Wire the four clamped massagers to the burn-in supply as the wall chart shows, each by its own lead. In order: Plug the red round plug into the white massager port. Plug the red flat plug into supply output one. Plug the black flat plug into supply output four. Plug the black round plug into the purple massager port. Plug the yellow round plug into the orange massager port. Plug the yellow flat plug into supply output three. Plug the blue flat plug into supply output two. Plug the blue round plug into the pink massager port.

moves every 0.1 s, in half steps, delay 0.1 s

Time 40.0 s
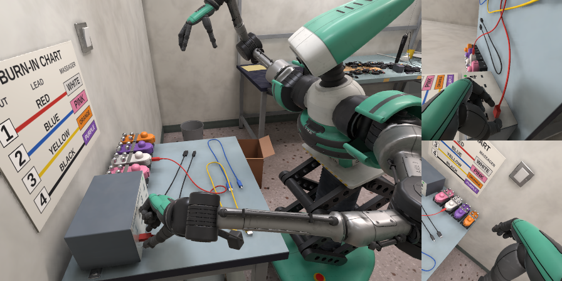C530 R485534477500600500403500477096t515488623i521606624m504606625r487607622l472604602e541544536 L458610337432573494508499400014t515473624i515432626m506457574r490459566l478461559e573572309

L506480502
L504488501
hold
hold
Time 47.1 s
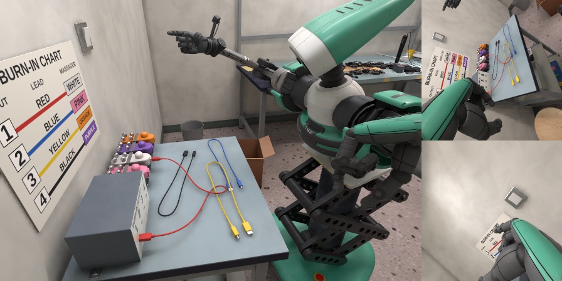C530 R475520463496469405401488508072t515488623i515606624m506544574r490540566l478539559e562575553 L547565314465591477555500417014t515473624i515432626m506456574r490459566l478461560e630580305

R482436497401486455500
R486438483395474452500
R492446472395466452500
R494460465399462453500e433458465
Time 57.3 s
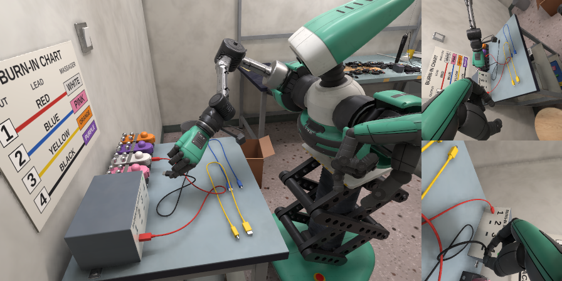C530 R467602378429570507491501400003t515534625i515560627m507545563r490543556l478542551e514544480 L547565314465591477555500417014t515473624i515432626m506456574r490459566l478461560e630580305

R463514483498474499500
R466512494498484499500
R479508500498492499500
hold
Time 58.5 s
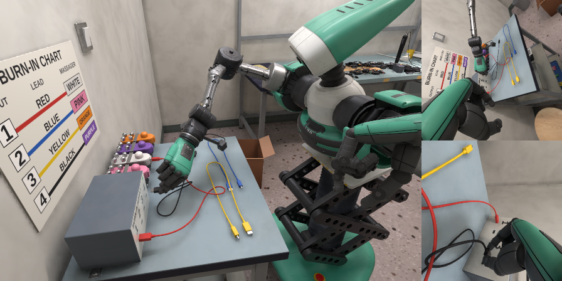C530 R459610372429570492512501401003t515534625i515561627m507544566r490542558l479541553e511551479 L547565314465591477555500417014t515473624i515432626m506456574r490459566l478461560e630580306

R484514499
R488504498
R490500499
R492500500e502496494
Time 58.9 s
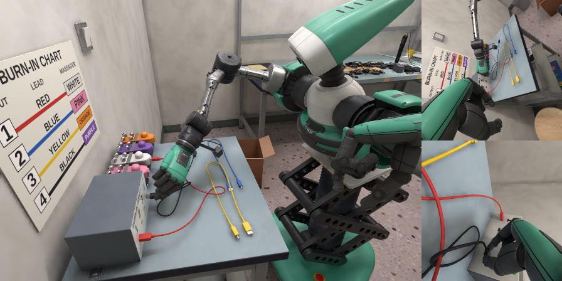C530 R456614372428569492512501401003t515534625i515561627m507544566r490542558l479541553e510554478 L547565314465591477555500417014t515473624i515432626m506456574r490459566l478461560e630580306

R491498502e502494494
R489498501t501511497i502490497m500500501r500500501l500500501
R491502502t501512496i502489497m499500500r500501500l500501500
Rt501513496i502488497m500500499r500501499l500501499
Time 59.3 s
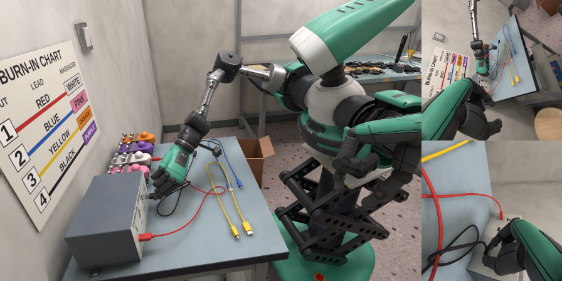C530 R455613372428569492513501401003t516534625i515561627m507544566r490542559l479540553e510553477 L547565314465591477555500417014t515473624i515432626m506456574r490459566l478461560e630580306

Rt499513496i501487496m500501498r500501498l500501498
Rt500514495i502485495m500501498r499501498
Rm500500498
Rt500515495r500500499
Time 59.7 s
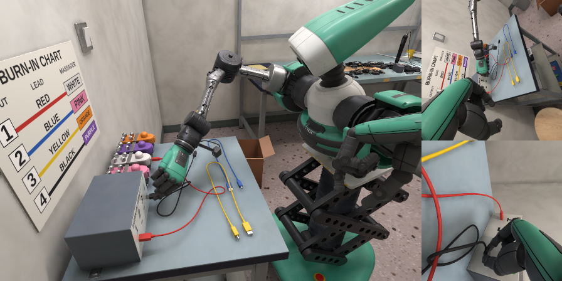C530 R455613372428569492513501401003t517535625i516560627m506545564r490543557l478542552e510553477 L547565314465591477555500417014t515473624i515432626m506456574r490459566l478461560e630580305

Rm500500499
R499500502
R504500501
R510500503
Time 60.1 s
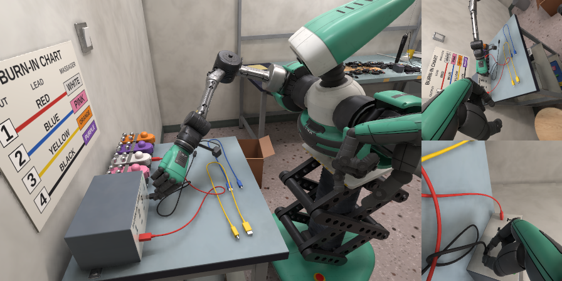C530 R455613372428569492513501401003t516535625i516560627m507545563r490543556l478542551e510553477 L547565314465591477555500417014t515473624i515432626m506456574r490459566l478461560e630580305

R512500502t501513496i501487496l500500499
R510498501t501509498i501491498
Rt501508498i501492498m500500502r500500501l501500501
Rt501509498m500499503r500499502l501499502
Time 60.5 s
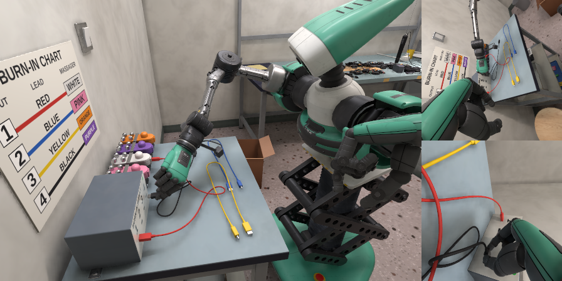C530 R457613372428569492512501401003t515535625i516561627m507545563r490543556l478542551e510553478 L547565314465591477555500417014t515473624i515432626m506456574r490459566l478461560e630580305

Rl501499502
Rr500499502l500499502
R501500502499502504500
R501500502495502509500
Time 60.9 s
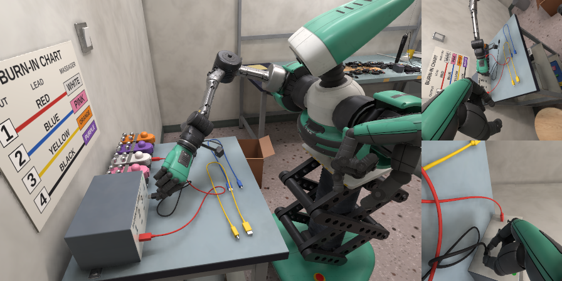C530 R457613372428569492512501401003t515535625i516561627m507544566r490542559l478540553e510553478 L547565314465591477555500417014t515473624i515432626m506456574r490459566l478461560e630580305

R499500502493502510500
R495500503
R494500500
R492498500
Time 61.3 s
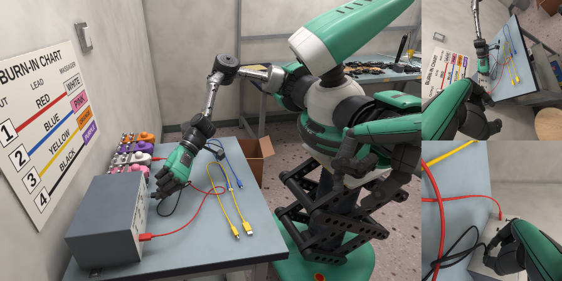C530 R457614373424565490511498401003t515535625i516561627m507544566r490542559l478540554e509556480 L547565314465591477555500417014t515473624i515432626m506456574r490459566l478461560e630580305

R492498500
R492498500
R493500502
Rt501511497i501490497m500500501
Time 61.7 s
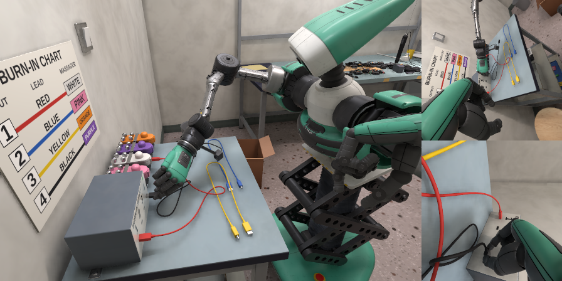C530 R455613372424565490511498401003t516535625i516561627m507544566r490542559l478540554e509556479 L547565314465591477555500417014t515473624i515432626m506456574r490459566l478461560e630580305

Rt501512496i501489496m500501500r500500499l500501499
R496500501499502502500t502513496i502487496m500501499r500501498
Rt501513496i502486496m500501498l500501498
Rt501514496i502485496m500500498r499501498
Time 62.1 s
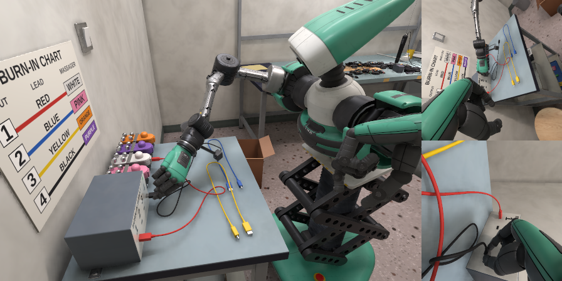C530 R455613372424564491511498401003t516535625i516561627m507545565r490542558l478541553e509557479 L547565314465591477555500417014t515473624i515432626m506456574r490459566l478461560e630580305

R496500501500500500500t502518494i503481494
Rt503526489i505473489
R495500503t503531486i506469486
R492500506i506468486m500500499
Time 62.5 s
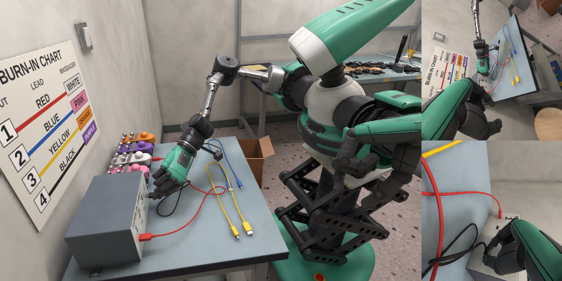C530 R455613372424564490511498401002t516536625i516561627m507545564r489543557l478542552e509557479 L547565314465591477555500417014t515473624i515432626m506456574r490459566l478461560e630580305

R491500508i506468485
R489502507t503529486
R488502507
R488502507
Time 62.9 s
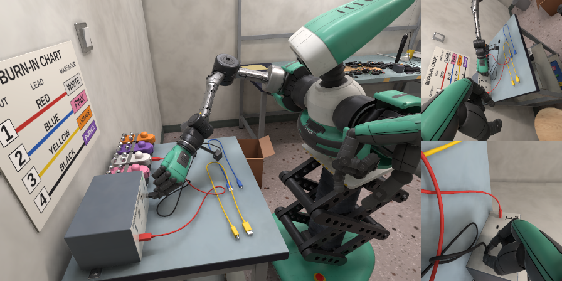C530 R455613373424564490511498401001t516537624i516561627m507545563r489543557l478542552e509557480 L547565314465591477555500417014t515473624i515432626m506456574r490459566l478461560e630580305

hold
hold
hold
R488500507
R485500508
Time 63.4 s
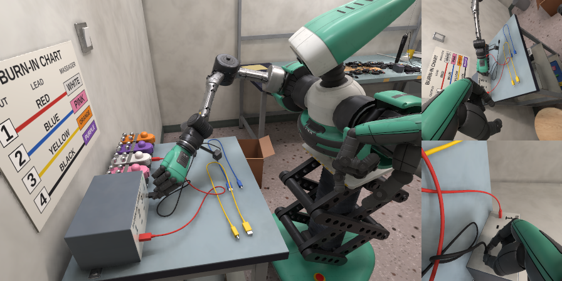C530 R455613373424565490512498401001t516537624i516561627m507545563r489543557l478542552e509557480 L547565314465591477555500417014t515473624i515432626m506456574r490459566l478461560e630580305

R481500509
R479502508
R474502509
R476504510
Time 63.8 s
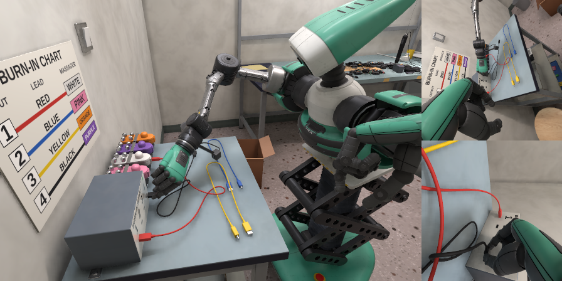C530 R454613373424565489512498401001t516537624i516561627m507545563r489543557l478542552e509556480 L547565314465591477555500417014t515473624i515432626m506456574r490459566l478461560e630580305

R476502510
R477504508e502494494
R478504504e502494492
R479504502e501498490
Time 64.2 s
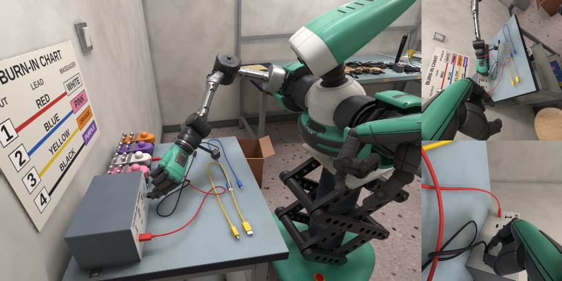C530 R453613373424564489512498401001t517537624i516562627m507545563r489543557l478542552e509555479 L547565314465591477555500417014t515473624i515432626m506456574r490459566l478461560e630580305

R483504501e500502494
Re499502496
hold
hold
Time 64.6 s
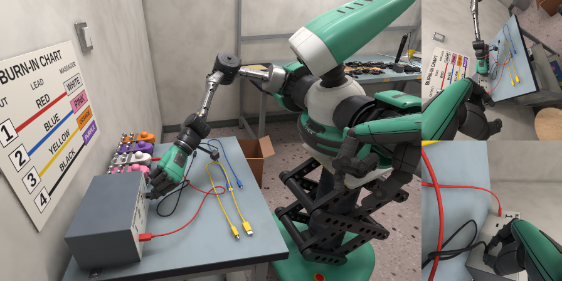C530 R453613373424565490512498401001t517537624i516561627m507545563r489543557l478542552e509555478 L547565314465591477555500417014t515473624i515432626m506456574r490459566l478461560e630580305

R491502503
R495500503
R499500502
R501500502
R504500501
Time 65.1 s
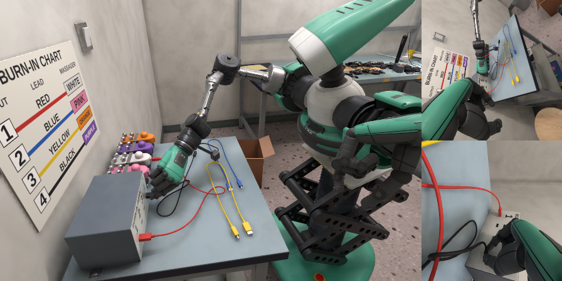C530 R453613373424564490511498401001t516537624i516561627m507545563r489543557l478542552e509555479 L547565314465591477555500417014t515473624i515432626m506456574r490459566l478461560e630580305

hold
Rt503525489i505470487r500501499l500500499
Rt501517494i503478492m500500499
Rt501514496i502482494
Rt501508498i502491498
R499500502t501501499i501500500m500500501r500499500l500500501
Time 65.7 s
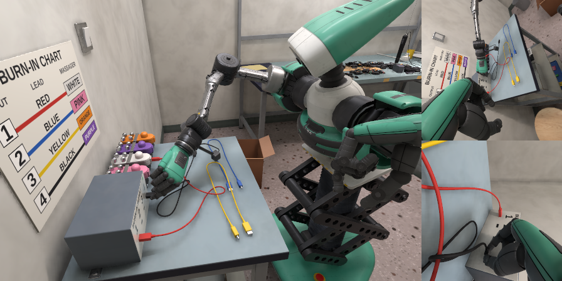C530 R453613372424564491511498401003t515535625i515561627m507545562r490544556l478542551e509556479 L547565314465591477555500417014t515473624i515432626m506456574r490459566l478461560e630580305

Rt501500499i501501500
Rt501499499i500501499
Rt500499500i499501500
Rt500498500i499502500
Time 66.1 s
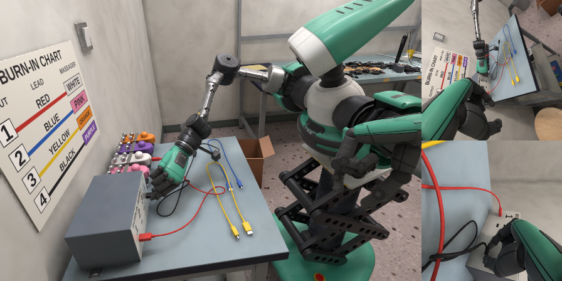C530 R453613373424564491511498401006t515534624i515564627m507545563r490543556l477542551e509556479 L547565314465591477555500417014t515473624i515432626m506456574r490459566l478461560e630580305

Rt500492500i499506499m500500502r500500503l501498502
Ri500504498m500499507r500499504l501499502
Rm500499504r501497505l501498505
Ri500500499m500498505r500498505
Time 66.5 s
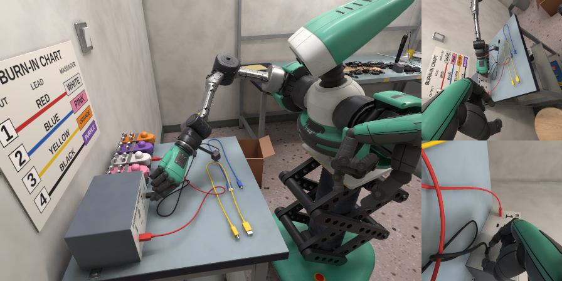C530 R453614373424564491511498401014t515527624i515568625m507544568r490542559l478540553e509556479 L547565314465591477555500417014t515473624i515432626m506456574r490459566l478461560e630580305

Ri500499500m500499504r500499505l501500503
Rr500501503l500501503
R502494501r500500502l500500502
R502488499m499501502
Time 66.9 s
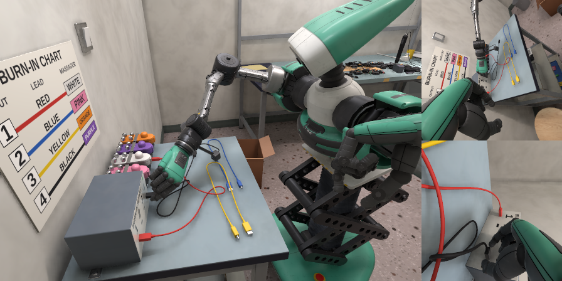C530 R453613373424564491511498401014t515526624i515568625m507543572r490540565l478540559e509556479 L547565314465591477555500417014t515473624i515432626m506456574r490459566l478461560e630580305

R504480499r500500501
R508474500l501500501
R508474502m500500501
R506480502
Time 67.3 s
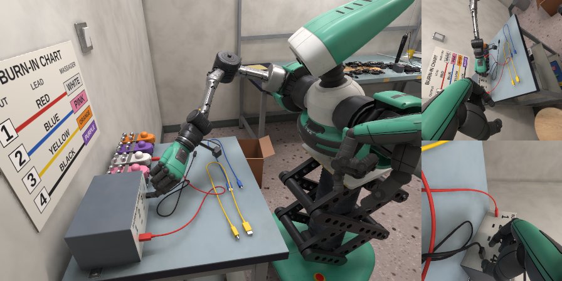C530 R454609373424564491511498401015t515526624i515568625m506543574r490540566l479539560e510553479 L547565314465591477555500417014t515473624i515432626m506456574r490459566l478461560e630580305

R502488501
hold
hold
hold
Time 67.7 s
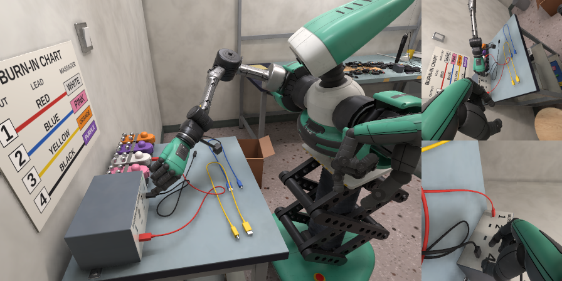C530 R455607373424564491511498401015t515526624i515568625m506543574r490540566l479539560e510552480 L547565314465591477555500417014t515473624i515432626m506456574r490459566l478461560e630580305

R513494500500506500500t500501500i500498500
R527486502500512500500t500509499i501491498m500500499r500500498l500500499
R541480508501520498500t500501500i500498500m500501500r500499500l500499500
R545478516501528498500t501509498i501491498m500500498r500500498l500500499
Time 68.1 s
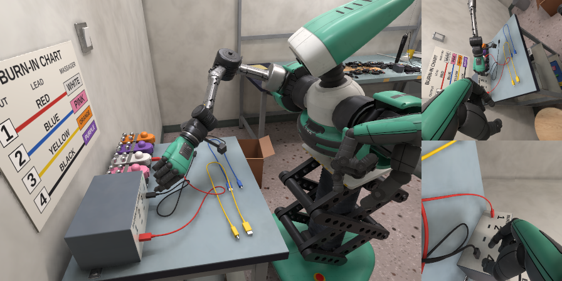C530 R459605374424565497503498400007t515531623i516563624m506543573r490540565l479539559e511551480 L547565314465591477555500417014t515473624i515432626m506456574r490459566l478461560e630580305

R543482532499540498500t500496501i499504501m500500501r500500501l500500501e509476497
R532488547499548498500
R522492559499554498500
R516498563501556498500
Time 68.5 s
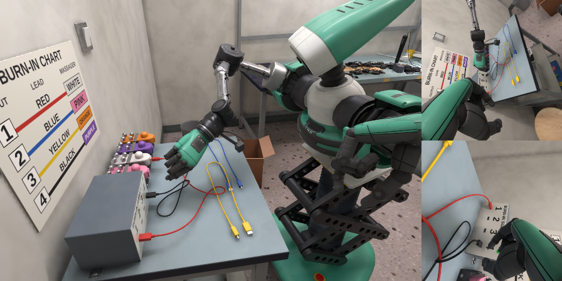C530 R466603381426566515477497403011t515528624i515565625m506543574r490540566l479539560e512548480 L547565314465591477555500417014t515473624i515432626m506456574r490459566l478461560e630580306

R513500567501556498500
R513500567501556498500e508484488
R513500567501556496500e508484488
R511500568501556496500e507488485
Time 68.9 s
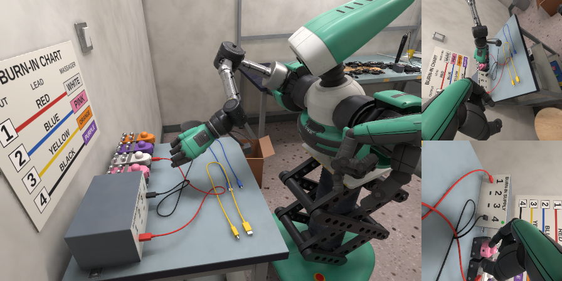C530 R469602397440567544439497421013t515527624i515566625m506543574r490540566l479539560e513545478 L547565314465591477555500417014t515473624i515432626m506456574r490459566l478461560e630580305

R509500567501556496500
R509500567501556498500
R511500568499556498500
R510500570499556496500
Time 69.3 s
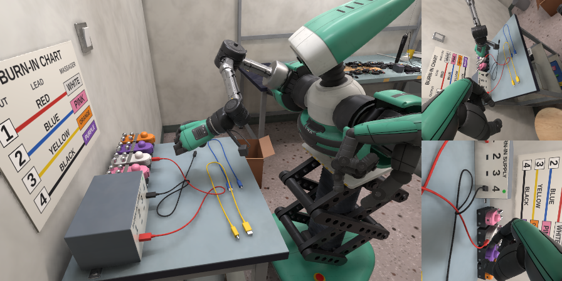C530 R472602412461568562414497450013t515527624i515566625m506543574r490540566l479539560e514544477 L547565314465591477555500417014t515473624i515432626m506456574r490459566l478461560e630580306

R510500570501556496500e504494495
R508502569501556496500e511480493
R509504567501554496500e512478495
R508510565499554496500e509482497
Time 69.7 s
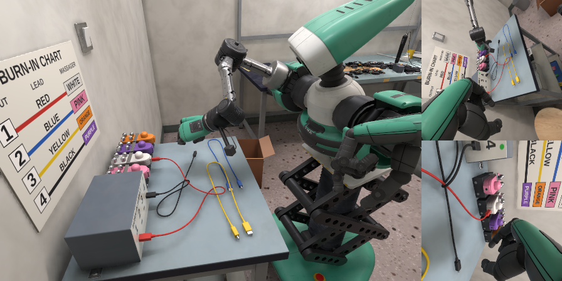C530 R475603426488569571401498485013t515527624i515566625m506543574r490540566l479539560e515542477 L547565314465591477555500417014t515473624i515432626m506456574r490459566l478461560e630580305

R505526552499548498500e500500492
R502536536501538498500e493516489
R501546519501526498500e488528486
R498538508501516498500
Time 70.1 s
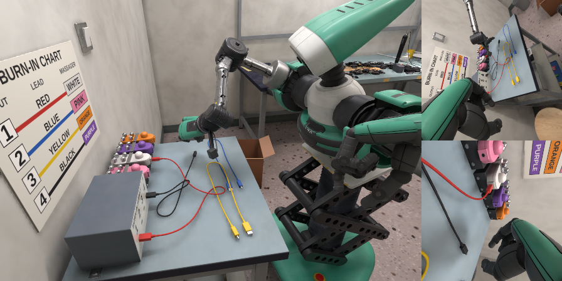C530 R477609434509570571401499513013t515527624i515566625m506543574r490540566l479539560e514544475 L547565314465591477555500417014t515473624i515432626m506456574r490459566l478461560e630580306

R499522502
R502508501
hold
R500500500500500500500
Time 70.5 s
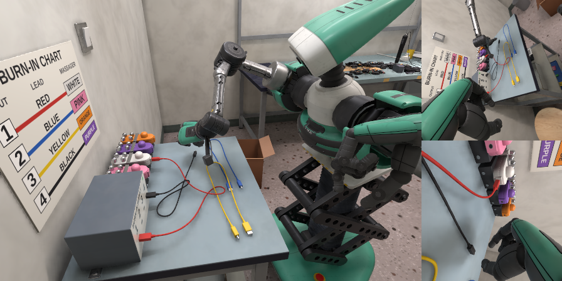C530 R477612434511570571401500516013t515527624i515566625m506543574r490540566l479539560e513546474 L547565314465591477555500417014t515473624i515432626m506456574r490459566l478461560e630580305

hold
R500506500
R500518500500498500500
R499532502
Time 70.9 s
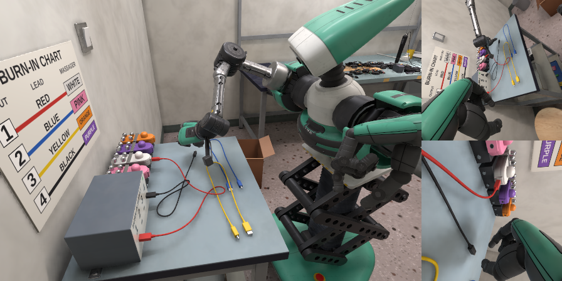C530 R477614434511570571401500515013t515527624i515566625m506543574r490540566l479539560e513546474 L547565314465591477555500417014t515473624i515432626m506456574r490459566l478461560e630580305

R499544502498498499500
R499544502
R499534502
R502522501
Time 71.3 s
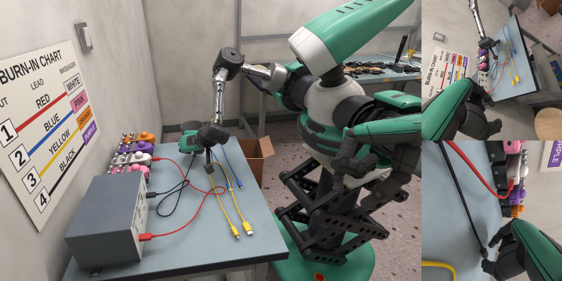C530 R476622434510570571401500514013t515527624i515566625m506543574r490540566l479539560e511551473 L547565314465591477555500417014t515473624i515432626m506456574r490459566l478461560e630580305

hold
hold
hold
Rt501503500i501497500
Rt501505500i501495500
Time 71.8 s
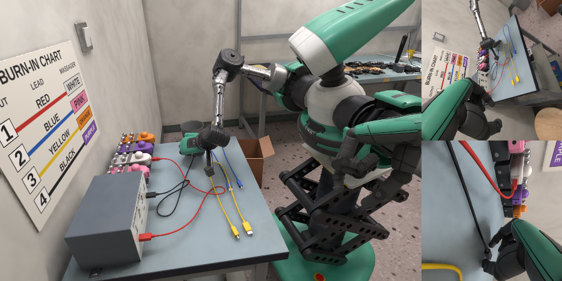C530 R476623434510570571401500514012t514528624i515567625m506543574r490540566l479539560e511551473 L547565314465591477555500417014t515473624i515432626m506456574r490459566l478461560e630580306

hold
Rt501505500i501493500
Rt501505500i501492500
Ri501491499
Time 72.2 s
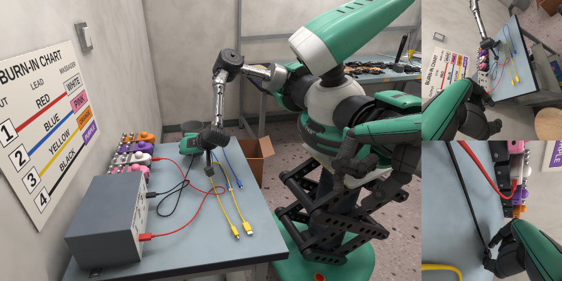C530 R476622434510570571401499514007t515532624i515565627m506543574r490540566l479539560e511551473 L547565314465591477555500417014t515473624i515432626m506456574r490459566l478461560e630580306

R501506502t500505500i501489499
Rt500505500i502488499
Rt500505500i502487498
Rt500505500
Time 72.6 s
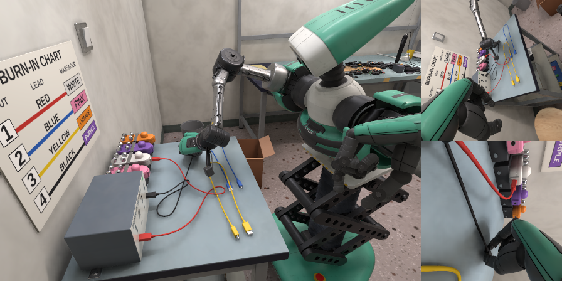C530 R476622434509570571401499514000t515538625i515561628m506543574r490540566l479539560e511551473 L547565314465591477555500417014t515473624i515432626m506456574r490459566l478461560e630580306

Rt500504498i502487496l500500499
Rt501508497i503483495m500500497r500500498l500500498
Rt502511495i504479493r500500497l501500497
Rm500500497r500500497
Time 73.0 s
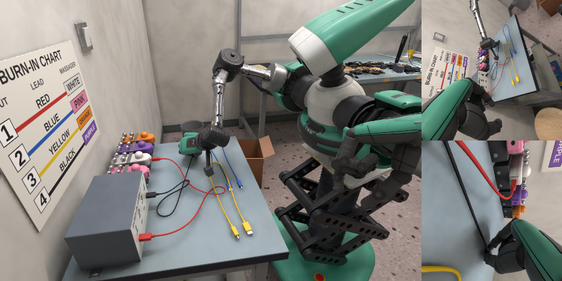C530 R476622434509570571401499514000t515539624i515561627m506543573r490540565l478539559e511551473 L547565314465591477555500417014t515473624i515432626m506456574r490459566l478461560e630580305

R504506501m500500497r500500497l501501497
Rm500500497r500500497
Rm500500497r500500497l500500498
Rm500500497r500500497l500500498
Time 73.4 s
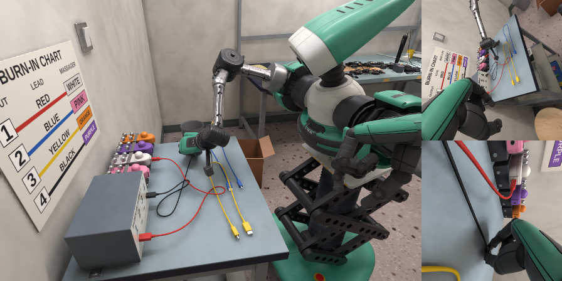C530 R476622434509570571401499514000t515540624i516561628m506544568r490540560l479540555e511551473 L547565314465591477555500417014t515473624i515432626m506456574r490459566l478461560e630580305

R504504501499498498500
R504492501t501509497m500500497r500501497l500501498e501490502
R504476499499496498500e507480504
R502448499500496500500e512468510
R502422501500494500500t501509497i500487496m500501498r499501499l500501499e516460517
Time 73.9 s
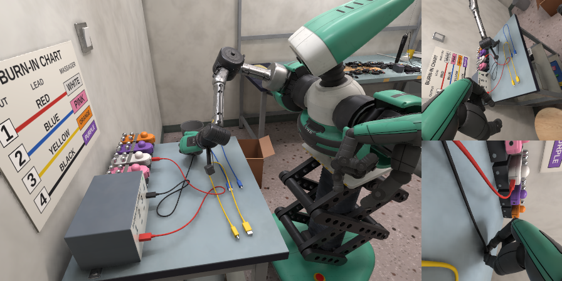C530 R476619434508570571401500512000t515537624i518557627m506544565r490541557l479541552e512547474 L547565314465591477555500417014t515473624i515432626m506456574r490459566l478461560e631580306

R500398500500490500500t502506498i500490497m500501499r499502500e527442523
R500386500500484500500m500501501l500500501e539426524
R496396499500470500500t502508498i501491497m500500502r500500502e540430535
R494422500500456500500m500500502e531452551
